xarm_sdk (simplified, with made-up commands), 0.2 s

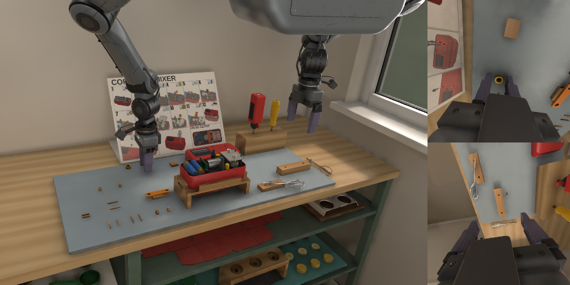R 254 -257 201, 0 0 -100, 100 5 0, 94. L 423 217 30, 0 0 -100, -100 -4 0, 32. Base. Camera -599 491 642, 80 -41 -44, -42 -91 7
right.set_servo_cartesian([253.9, -257.1, 200.7, 180.0, -0.2, 92.8])
right.set_gripper_position(850)
left.set_servo_cartesian([422.5, 217.5, 30.4, 180.0, 0.2, -87.6])
left.set_gripper_position(292)
base.move(0.0, 0.0, 0.0)

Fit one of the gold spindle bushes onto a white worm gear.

right.set_servo_cartesian([254.0, -257.2, 200.9, 180.0, -0.1, 92.7])
left.set_servo_cartesian([422.5, 217.5, 26.4, 180.0, 0.2, -87.6])
left.set_gripper_position(84)
base.move(-0.1, 0.1, 0.0)
